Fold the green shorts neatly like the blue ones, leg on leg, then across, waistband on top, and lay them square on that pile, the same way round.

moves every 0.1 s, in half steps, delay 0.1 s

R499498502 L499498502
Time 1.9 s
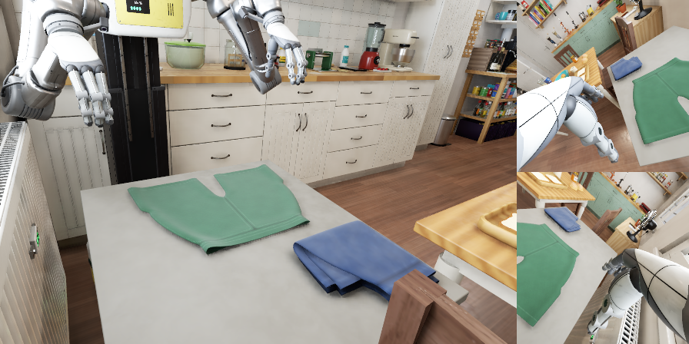C524 R420541405500600500566500425104t509490633i525612635m507613635r489613631e349550457 L517527486500600500434500575104t509510633i525388635m506387635r489387631e509539567

B504502497
B514506491
B527510482
B538514475
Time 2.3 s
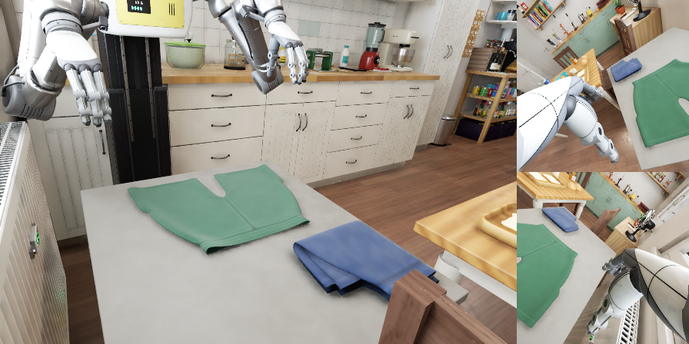C524 R421541402500600500563500423104t509490633i525612635m507613635r489613631e353550455 L521526481500600500437500577104t509510633i525388635m506387635r489387631e515539560

B546517470
B549518467
B547518468
B541516472
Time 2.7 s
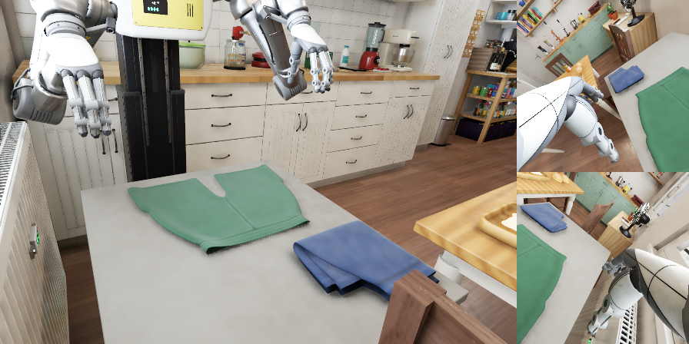C524 R428541388500600500556501417104t509490633i525612635m507613635r489613631e364550449 L535528457500600500444500583104t509510633i525388635m506387635r489387631e535539538

B532512479
B519507487
hold
hold
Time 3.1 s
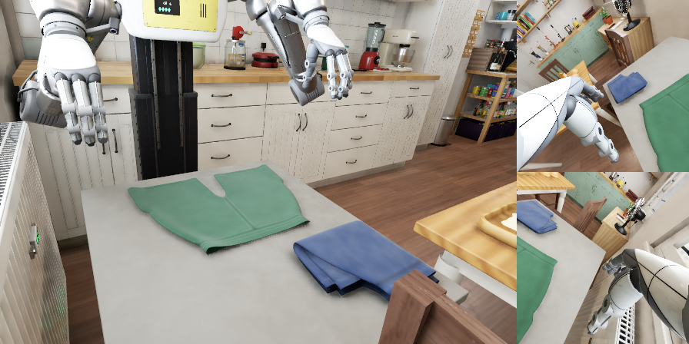C524 R430541382500600500552501415104t509490633i525612635m507613635r489613631e368550446 L539528446500600500448499585104t509510633i525388635m506387635r489387631e543539528

hold
hold
hold
hold
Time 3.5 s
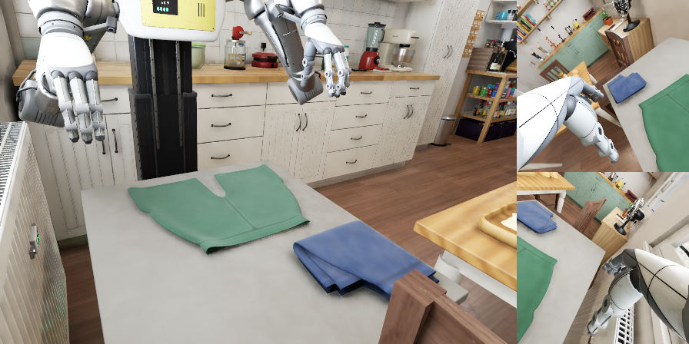C524 R429541383500600500552500415104t509490633i525612635m507613635r489613631e368550446 L538527447500600500448500585104t509510633i525388635m506387635r489387631e543539527

hold
hold
hold
hold
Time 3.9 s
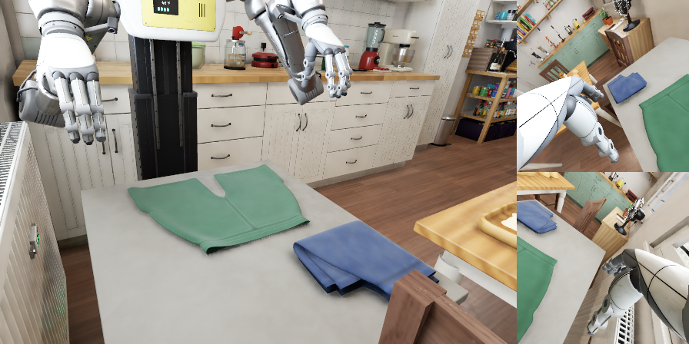C524 R429541383500600500552500415104t509490633i525612635m507613635r489613631e368550445 L539527447500600500448500585104t509510633i525388635m506387635r489387631e544539527

R516502505t500502501i500498501m500497500r500497500 L498512503500504500500t500497501i500503501m500503500r500503500
R533504510t501506501i500494501m500494500r500494500 L497526505500510500500t501494501i500506501m500506500r500506500
R546506516t501509500i500491500m500491500r500491500 L495534509500514500500t501491500i500509500m500509500r500509500
R553506517t502510500i500492499m500490500r500490500 L494536510500516500500t502490500i500510500m500510500r500510500
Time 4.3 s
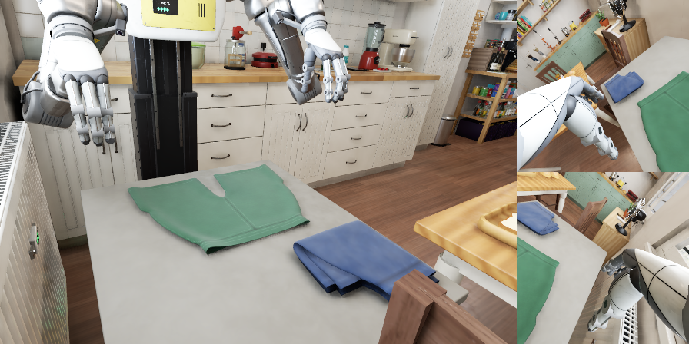C524 R435542384500600500552500415093t510496634i525605637m506607635r489607631e372551445 L538532448500600501453500588093t510503634i525395636m506393635r489393631e543540533

R557510517t502510500m500489500r500490500 L491538511498518499500t502491499i500509499m500511500r500511500
R563512518500498500500t502510500i500495499m500489500r500490500 L490542513497520501500t502491500i500509500m500511500r500511500
R570512520500490500500t502510500i500493500m500489500r500489500 L488544516499520502500t502490500i500510500m500511500r500511500
R575514523500480500500t502510500i500490500m500490500r500489500 L486546520500522500500t502489500i500510500m500511500r500510500
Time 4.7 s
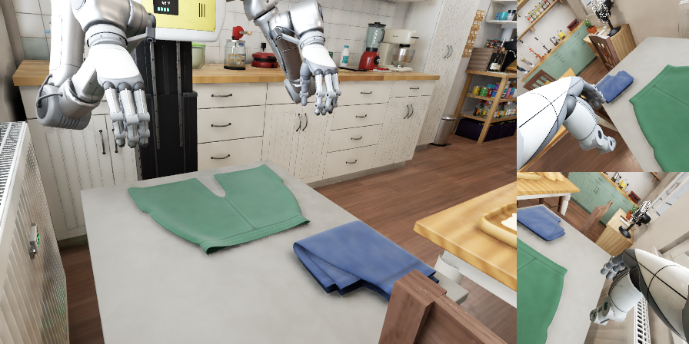C524 R447545388499600500554501416072t512508634i525598635m506594635r489595631e379552445 L536540450500600500465500594071t511493634i525405635m506406635r489406631e541541541

R579518523499474497500t502511500i500490500m500490500r500489500 L483546520500524500500t502489500i500511500m500511500r500510500
R581520524499470497500t501504500i500490500m500495500r500495500 L482546522500526500500t500497500i500502500m500501500r500505500
R584520526501468498500t500502500i500495500m500495500r500496500 L479546525497528501500t501487499i500507499m500503499r500505500
R588522528501466498500t500502500i500495500e521488468 L477546528497528501500t500500501i500502500m500503500r500502500
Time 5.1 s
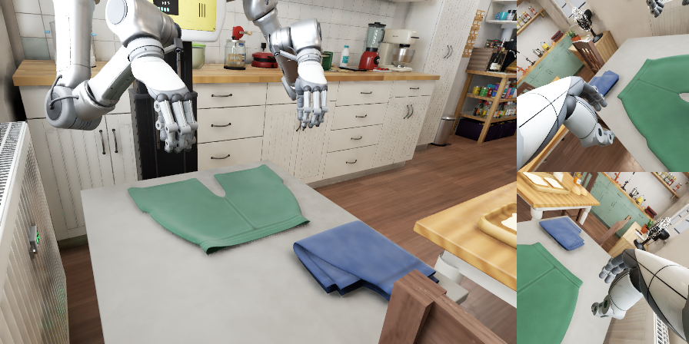C524 R468550393499600500571501430051t513517634i525584635m506583635r489584631e388551443 L532552455500600500486500599050t513481634i525416635m506415635r489416631e539540557

R591524527499466497500t500499500i501500500m500499500e513482454 L477544531500530500500t500499500i500503500r500502500
R589528526499466497500t500506500i500496500m500498500e521484464 L476542530500530500500t500493499i500505500m500503500
R586530527501464498500t500501500i500499500m500499500 L475540532499530502500t500499500i500501500m500501500
R585530529501462498500t500502500i500498500 L473540535499532502500t500502500
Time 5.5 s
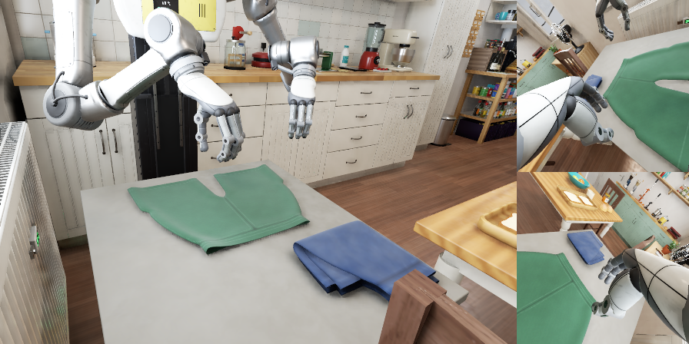C524 R488556399499600500587501451044t514521634i525581635m506581635r489582631e394547435 L528562461500600500509500600038t514475634i525421635m506419635r489418631e539537569

R585532529500462496500m500501500 L472538537500532500500m500499500
R582532527500464496500e528472456 L473534535500532500500
R575534523501464498500e528468449 L474532533499532502500
R569536521501464498500e536474466 L475532532500532500500
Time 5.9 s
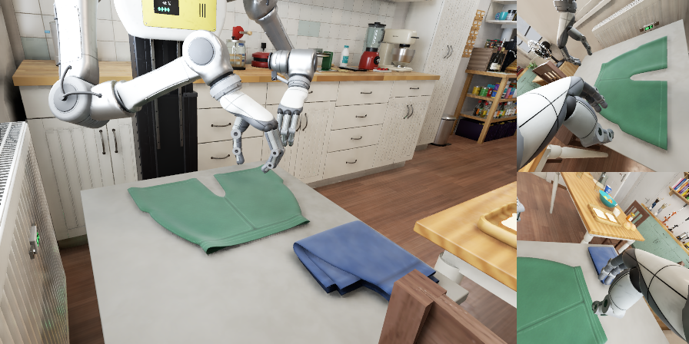C524 R504562404499600499597501474045t514520634i525581635m506581635r489582631e400544429 L523569468500600500531500595045t514480634i525419635m506419635r489418631e541532576

R564536521502464497500 L476530530502530501500
R560534521502464497500e536470470 L477528528502530501500
R552534519500466496500e530462460 L479526527500530500500
R543534514500468496500 L481524524499530502500
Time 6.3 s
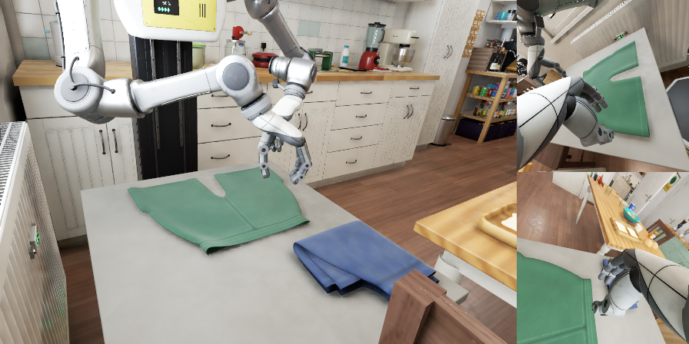C524 R520572409499600500600501504045t514520634i525581635m506582635r489582631e411535420 L518577475501600500555500584045t514480634i525419635m506419635r489418631e546525581

R535534511502468497500 L482524519499528502500
R532532512501470498500 L485524517500526500500
R527530509501472498500 L488522516500524500500
R519530507501474498500 L490520513502524501500
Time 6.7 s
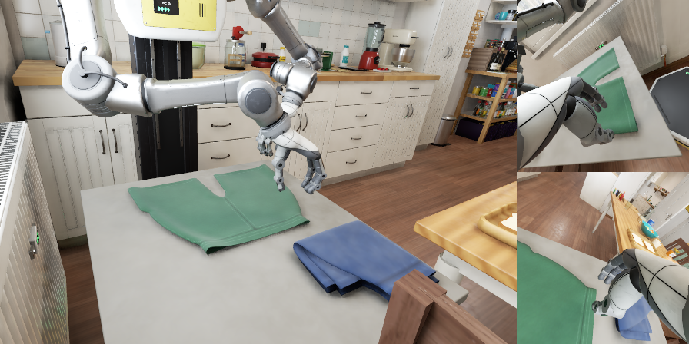C524 R528580411499600500596501527045t514520634i525581635m506582635r489582631e419530417 L515582479500600499570500571045t514480634i525419635m506419635r489418631e551521580

R515528506501474498500 L490520508502522501500
R510526503501476498500 L492518507500520500500
R505522503501480498500 L494516506500518500500
R502520504500482500500 L495514504500516500500
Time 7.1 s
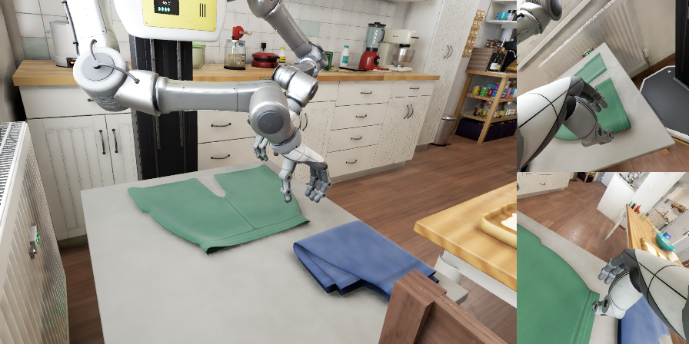C524 R531585412500600500591500542045t514520634i525581635m506582635r489582631e423527416 L513586481500600500580500560045t514480634i525419635m506419635r489418631e554520577

R501518503498484499500 L496514502500514500500
R499514502501488498500 L497512501500512500500
R497506501501494498500
R498500499
